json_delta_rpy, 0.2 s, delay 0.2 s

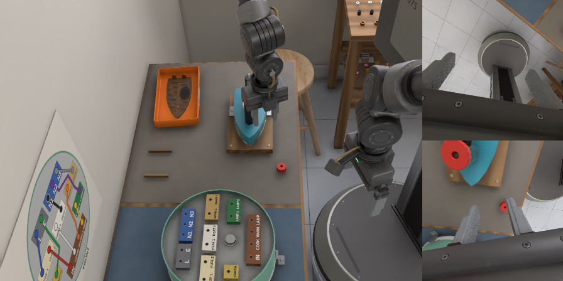R 433 -153 916, 0 0 -100, -100 -3 0, 43. L 348 202 1052, 0 0 -100, 0 -100 0, 110. Base. Camera 712 675 1930, -9 -62 -78, -96 27 -10

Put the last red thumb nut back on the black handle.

{"right": {"position": {"x": -6.3, "y": 21.8, "z": -26.6}, "rotation": {"roll": 0.4, "pitch": 0.1, "yaw": 21.5}}}
